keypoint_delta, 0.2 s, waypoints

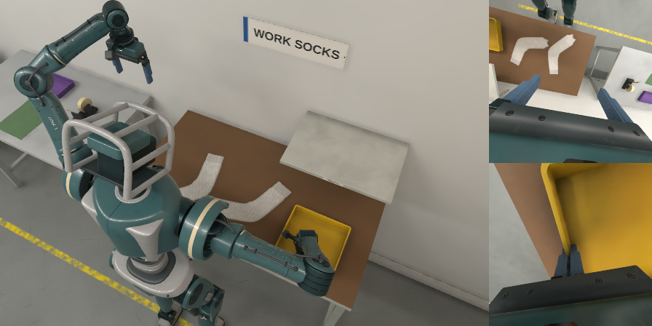R 198 1391 565, 1 100 0, 46 -1 89, 3. L -371 778 956, 0 100 0, -89 0 45, 110. Base. Camera 2221, -1 80 60, 100 2 0

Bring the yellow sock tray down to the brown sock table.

R501500500484500472515499530 L509526495541500493457500507 B500500500
